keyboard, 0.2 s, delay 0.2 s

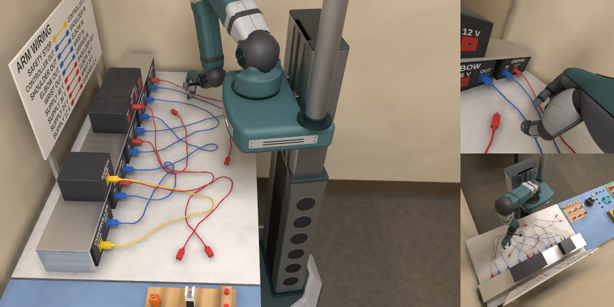R -152 899 1374, -34 92 18, -22 -26 94, 18, tips 15 24 124, 15 70 126, 6 44 74. Base. Camera 1814, 1 66 75, 100 -1 0

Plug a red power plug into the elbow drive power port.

> f12 s1 k4 e7 j10
